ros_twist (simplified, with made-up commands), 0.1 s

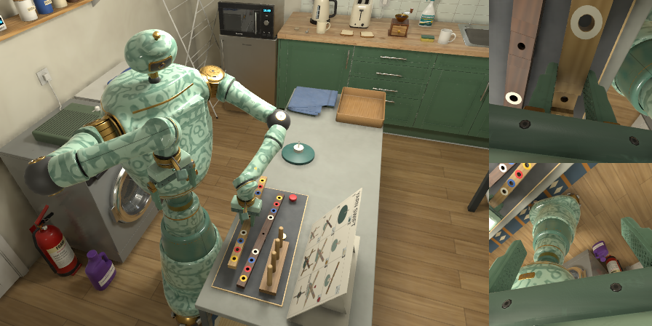R 371 -226 442, 0 0 -100, 0 -100 0, 110. L 375 50 72, 1 1 -100, -89 -46 -1, 30. Base. Camera 994 -567 1127, -54 54 -65, 72 69 -3

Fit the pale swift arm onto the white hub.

right_twist: {linear: {x: 0.000, y: 0.000, z: 0.000}, angular: {x: 0.00, y: 0.00, z: 0.00}}
right_gripper: {position: 0.110}
left_twist: {linear: {x: -0.045, y: 0.208, z: 0.081}, angular: {x: 0.00, y: 0.00, z: 0.00}}
left_gripper: {position: 0.000}
cmd_vel: {linear: {x: 0.000, y: 0.000}, angular: {z: 0.00}}
